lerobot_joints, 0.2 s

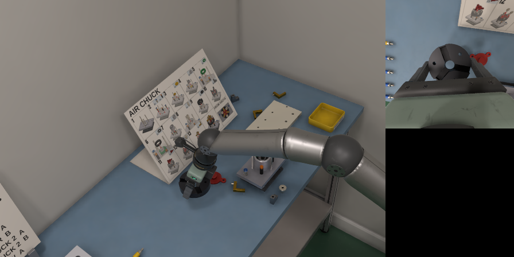R joints -37 48 -7 64 7 49 -4, 650 398 113, 27 19 -94, 55 -83 0, 99. Torso joints 494. Base. Camera -197 790 1256, 65 -31 -70, -51 -85 -9
{"j1.pos": -36.8, "j2.pos": 47.7, "j3.pos": -7.1, "j4.pos": 64.3, "j5.pos": 7.4, "j6.pos": 49.0, "j7.pos": -4.5, "grip.pos": 90, "t1.pos": 494.0, "forward.pos": 0.0, "left.pos": 0.0, "turn_left.pos": 0.0}

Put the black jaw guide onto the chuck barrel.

{"j1.pos": -35.4, "j2.pos": 42.1, "j3.pos": -8.8, "j4.pos": 71.9, "j5.pos": 7.4, "j6.pos": 47.4, "j7.pos": -2.5, "grip.pos": 80, "t1.pos": 494.1, "forward.pos": -0.1, "left.pos": 0.1, "turn_left.pos": 0.0}
